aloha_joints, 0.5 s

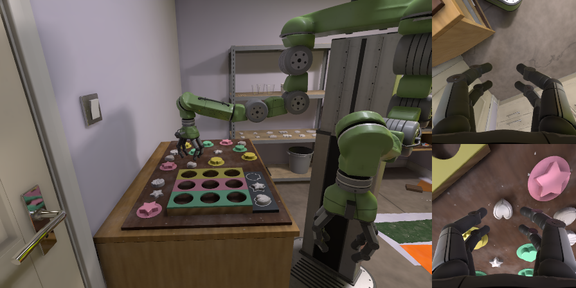R joints 42 -4 71 38 48 -131 77, 423 -507 68, 0 0 -100, 33 -95 0, 56, tips 19 -36 147, 18 36 147, -18 36 147, -18 -36 146. L joints 0 -12 73 49 54 -141 -16, 512 197 80, 0 0 -100, -33 94 0, 41, tips 19 29 146, 18 -29 147, -18 -30 147, -18 29 147. Torso joints 734. Base. Camera 963 310 456, -62 -72 -33, -75 66 -3
[0.002, -0.208, 1.267, 0.848, 0.950, -2.452, -0.283, 0.33, 0.019, 0.029, 0.146, 0.018, -0.029, 0.147, -0.018, -0.030, 0.147, -0.018, 0.029, 0.147, 0.736, -0.078, 1.240, 0.663, 0.838, -2.295, 1.341, 0.45, 0.019, -0.036, 0.147, 0.018, 0.036, 0.147, -0.018, 0.036, 0.147, -0.018, -0.036, 0.146, 0.734, 0.000, 0.000, 0.000]

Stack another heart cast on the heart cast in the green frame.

[0.002, -0.207, 1.267, 0.848, 0.950, -2.452, -0.283, 0.33, 0.019, 0.029, 0.146, 0.018, -0.029, 0.147, -0.018, -0.029, 0.147, -0.018, 0.029, 0.147, 0.734, -0.085, 1.208, 0.677, 0.812, -2.255, 1.317, 0.45, 0.019, -0.036, 0.147, 0.018, 0.036, 0.147, -0.018, 0.036, 0.147, -0.018, -0.036, 0.146, 0.734, 0.000, 0.000, 0.000]
